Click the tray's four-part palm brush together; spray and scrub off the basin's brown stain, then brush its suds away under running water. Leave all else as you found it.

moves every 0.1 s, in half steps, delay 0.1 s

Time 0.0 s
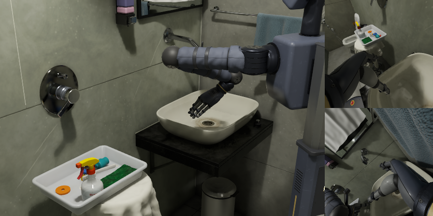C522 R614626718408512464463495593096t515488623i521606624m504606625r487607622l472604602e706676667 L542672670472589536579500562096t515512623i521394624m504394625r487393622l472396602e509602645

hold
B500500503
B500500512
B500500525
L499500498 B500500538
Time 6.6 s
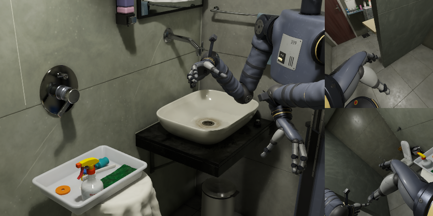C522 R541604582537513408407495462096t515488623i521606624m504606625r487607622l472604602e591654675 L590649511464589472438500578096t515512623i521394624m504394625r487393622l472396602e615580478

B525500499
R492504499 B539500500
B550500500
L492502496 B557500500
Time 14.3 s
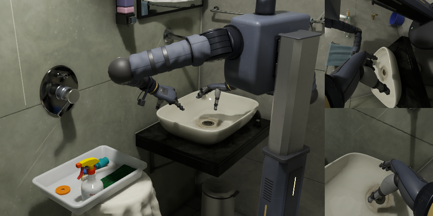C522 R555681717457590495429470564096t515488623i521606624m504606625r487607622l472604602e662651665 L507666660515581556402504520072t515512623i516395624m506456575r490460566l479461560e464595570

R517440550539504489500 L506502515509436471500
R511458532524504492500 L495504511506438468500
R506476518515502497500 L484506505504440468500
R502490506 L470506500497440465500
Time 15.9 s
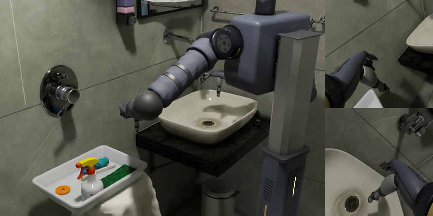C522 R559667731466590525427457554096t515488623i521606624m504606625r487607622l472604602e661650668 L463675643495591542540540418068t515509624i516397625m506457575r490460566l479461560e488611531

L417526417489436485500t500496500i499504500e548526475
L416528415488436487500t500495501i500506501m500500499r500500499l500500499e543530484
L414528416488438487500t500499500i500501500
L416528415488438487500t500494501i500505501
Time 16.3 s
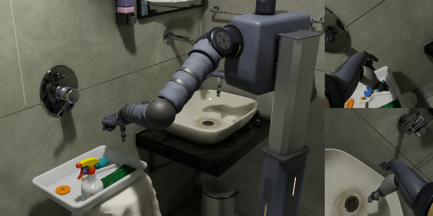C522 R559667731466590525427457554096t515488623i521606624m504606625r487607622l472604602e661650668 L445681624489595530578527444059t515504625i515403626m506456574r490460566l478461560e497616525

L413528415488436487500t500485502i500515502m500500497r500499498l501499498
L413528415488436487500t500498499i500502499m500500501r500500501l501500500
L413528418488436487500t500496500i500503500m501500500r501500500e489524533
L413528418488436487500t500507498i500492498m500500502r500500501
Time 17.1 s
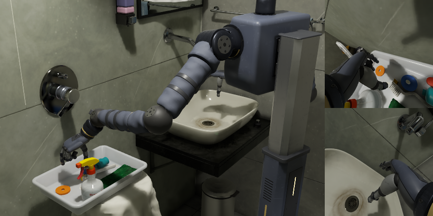C522 R559667731466590525427457554096t515488623i521606624m504606625r487607622l472604602e661650667 L408694584496600504595502530044t515494625i515413626m506456574r490460565l479461559e495626537

L456548450492470496500t500503500i500497500m500500501r500500501l500500501
L476546468496486498500i500497500
L493540483498496501500
L499526491
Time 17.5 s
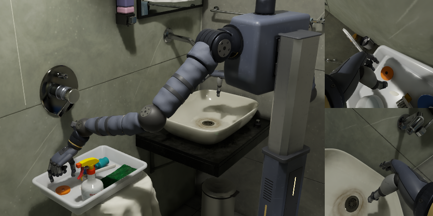C522 R559667731466590525427457554096t515488623i521606624m504606625r487607622l472604602e661650667 L401703574501600500588499547045t515494625i515412626m506457574r490460566l479461560e491630549

L499516496
L499508498
hold
hold
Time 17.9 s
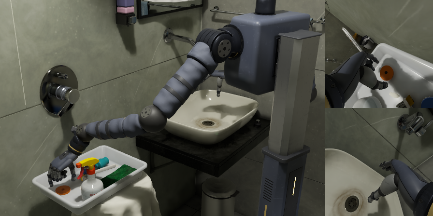C522 R559667731466590525427457554096t515488623i521606624m504606625r487607622l472604602e661650667 L401708573499600500588501547047t515496625i515411626m506457574r490460566l479461560e491631550

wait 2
L498512501
L497526502
L498532501
L500528500
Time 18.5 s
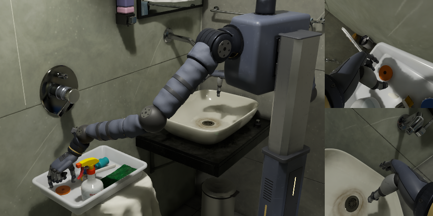C522 R559667731466590525427457554096t515488623i521606624m504606625r487607622l472604602e661650667 L400710573499600500588501547047t515496625i515411626m506457574r490460566l479461560e491632553

L500522500
L500514500
L500508500
L500506500
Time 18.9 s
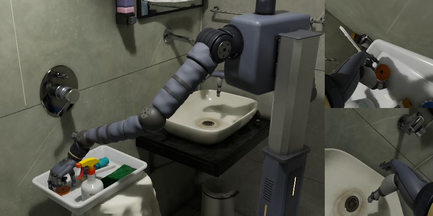C522 R559667731466590525427457554096t515488623i521606624m504606625r487607622l472604602e661650667 L400715573499600500588501547047t515496625i515411626m506457574r490460566l479461560e490633556

L500502500
hold
hold
hold
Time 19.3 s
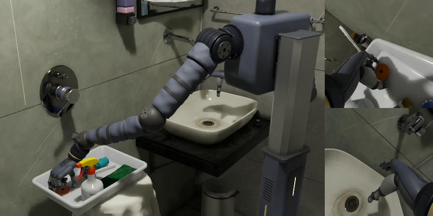C522 R559667731466590525427457554096t515488623i521606624m504606625r487607622l472604602e661650667 L400716573499600500588501547047t515496625i515411626m506457574r490460566l479461560e490633557

hold
Li500501500
Lt500497500i500504500
L500502500
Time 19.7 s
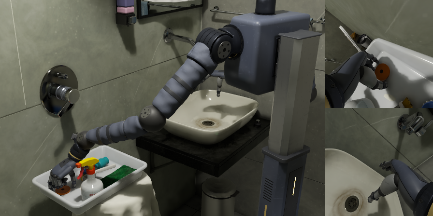C522 R559667731466590525427457554096t515488623i521606624m504606625r487607622l472604602e661650667 L400716573499600500588501547047t515496625i515411626m506457574r490460566l479461560e490633557

hold
Lt500497500
hold
hold
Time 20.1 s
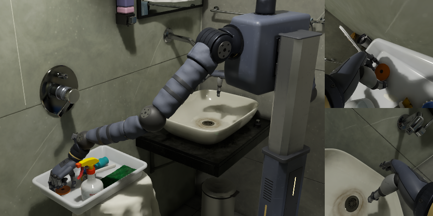C522 R559667731466590525427457554096t515488623i521606624m504606625r487607622l472604602e661650667 L400716573499600500588501547043t515494625i515415626m506457574r490460566l479461560e490633557

Lt500499500i500503500r500500499l500500499
Lt500494500i500507500m500500497r500499498l500500498
Lt500489499i500511499r500500497l501500497
Lt500488499m500500497r500500497
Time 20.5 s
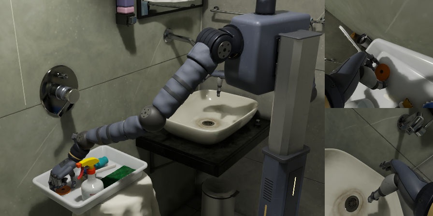C522 R559667731466590525427457554096t515488623i521606624m504606625r487607622l472604602e661650667 L400716573499600500588501547041t515493625i515418626m506456574r490460565l478461559e490633557

Li500507499m500500497r500500497l501499497
Lt499500500i500499500m500500497r500500497
Lr500499498l500499499
Li501500500m500500501r500499501l500500501
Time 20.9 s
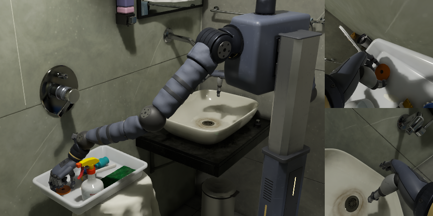C522 R559667731466590525427457554096t515488623i521606624m504606625r487607622l472604602e661650667 L400716573499600500588501547036t515489624i515421625m506456569r490460561l479460555e490633557

Lm500500503r500500503l500501502
Lm500500503l500501503
Lt500499500i500502500m500500502
Li500503500
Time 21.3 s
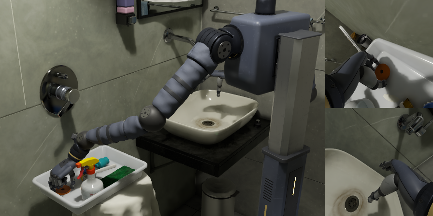C522 R559667731466590525427457554096t515488623i521606624m504606625r487607622l472604602e661650667 L400716573499600500588501547037t515490624i515420625m506457571r490460563l479461557e490633557

L500502500499500498500
Ll500500499
Lm500500499
hold
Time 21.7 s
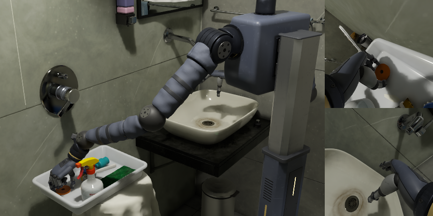C522 R559667731466590525427457554096t515488623i521606624m504606625r487607622l472604602e661650667 L400716573500600499588500547036t515490624i515420625m506457572r490460564l479461558e490633557

hold
hold
L500498500
L500494500
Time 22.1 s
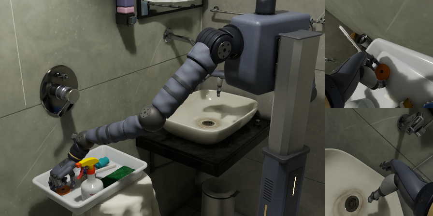C522 R559667731466590525427457554096t515488623i521606624m504606625r487607622l472604602e661650667 L400716573500600499588500547036t515490624i515420625m506457571r490460564l478461557e490633557

L500484500
L501472502e498488474
L508464511
L518462524
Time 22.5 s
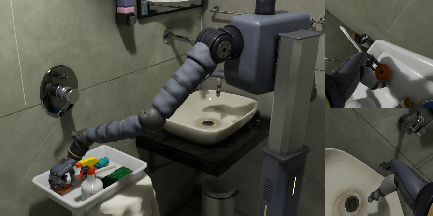C522 R559667731466590525427457554096t515488623i521606624m504606625r487607622l472604602e661650667 L400714573500600500588500547037t515490624i515421625m506457571r490460564l478461557e490632554

L527460544
L535460559
L543466565
L544474564t501498500
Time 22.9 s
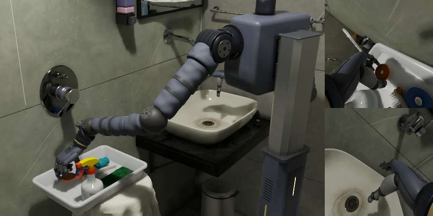C522 R559667731466590525427457554096t515488623i521606624m504606625r487607622l472604602e661650668 L405705580500600499588500547037t515490624i515421625m506457571r490460564l478461557e492632550

L544486567
L541494567
L536500556
L529502543
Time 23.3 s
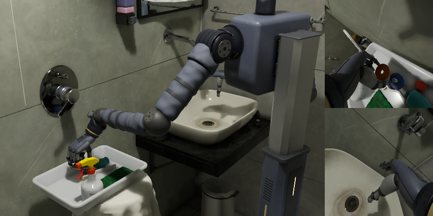C522 R559667731466590526427457554096t515488623i521606624m504606625r487607622l472604602e661650668 L415701596500600499588501547037t516490624i515421625m506457571r490460564l478461557e494636553

L520502530
L510500517
L506500508
hold
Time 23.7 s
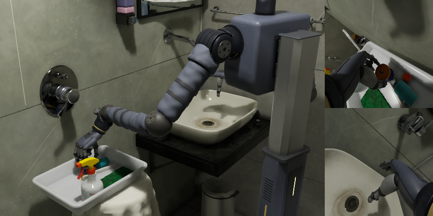C522 R559667731466590525427457554096t515488623i521606624m504606625r487607622l472604602e661650668 L419701603500600499588500547037t516490624i515421625m506457571r490460564l478461557e496638556

hold
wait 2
L500502500
L499506498
L499510498503500500500
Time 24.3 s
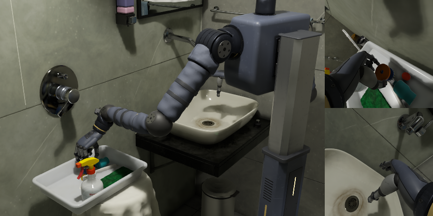C522 R559667731466590525427457554096t515488623i521606624m504606625r487607622l472604602e661650668 L420701604500600499588500547037t516490624i515421625m506457571r490460564l478461557e496638557

L499512498
L502516499
L500518500e498500504
L500520500
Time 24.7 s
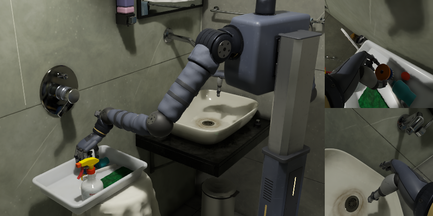C522 R559667731466590525427457554096t515488623i521606624m504606625r487607622l472604602e661650668 L420704604500600501588500547037t516490624i515421625m506457571r490460564l478461557e497639557

L500518500
L501518502
L500514500
L500508500
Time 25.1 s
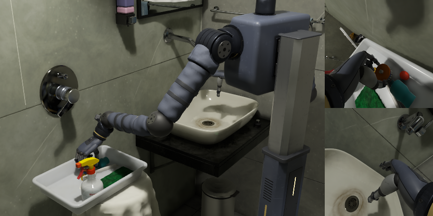C522 R559667731466590525427457554096t515488623i521606624m504606625r487607622l472604602e661650668 L419708604500600501588500547037t516490624i515421625m506457571r490460564l478461557e497639558

L500504500
L500502500
hold
L502500499
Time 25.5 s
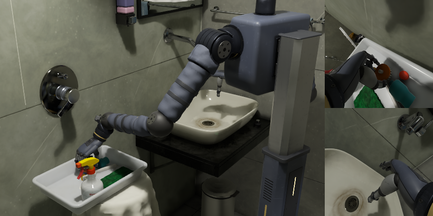C522 R559667731466590525427457554096t515488623i521606624m504606625r487607622l472604602e661650668 L419709604500600501588500547037t516490624i515421625m506457571r490460564l478461557e497640559

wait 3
Lt500498500
Lt500499500i500501500
Lt500501500i500499500
Lt500502500i500498500
Lt500503500i500497500
hold
L500498500i500495500m500500501r500500501l500500501
L500490500m500500502r500500502l500500502
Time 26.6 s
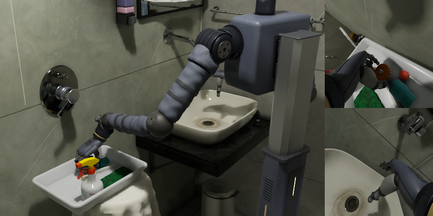C522 R559667731466590525427457554096t515488623i521606624m504606625r487607622l472604602e661650668 L420709604500600501588500547040t515492624i515418625m506457571r490460564l478461557e497640559

L500476500m500500502
L501458502500502500500m500500502
L502444503503506500500
L505450506507518500500
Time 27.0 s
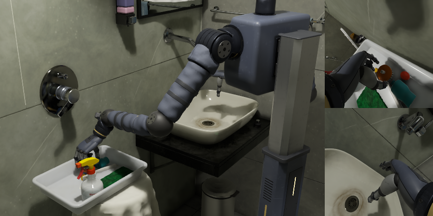C522 R559667731466590525427457554096t515488623i521606624m504606625r487607622l472604602e661650668 L420704604500600500588500547043t516494624i515414625m506457573r490460566l478461559e496639557

L511466509510530497500
L515478514515542497500e499470444
L517488517518550497500e496464441
L517492517519552496500
